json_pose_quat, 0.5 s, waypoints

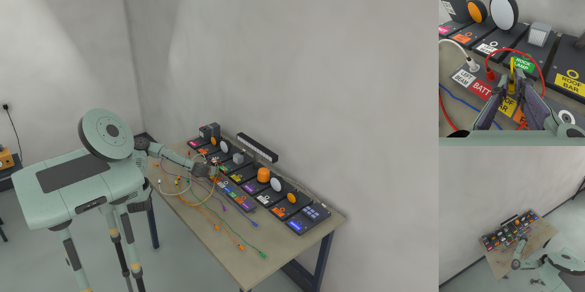R 764 106 57, 71 41 -58, 50 -87 0, 12. Base. Camera -169 -1246 1301, 49 68 -55, 81 -59 -1
{"arm": {"position": [0.764, 0.106, 0.057], "rotation": [0.120, -0.858, -0.227, -0.444], "gripper": 0.012}, "base": [0.000, 0.000, 0.000]}

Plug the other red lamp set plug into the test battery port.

{"arm": {"rotation": [0.120, -0.858, -0.227, -0.445], "gripper": 0.024}}
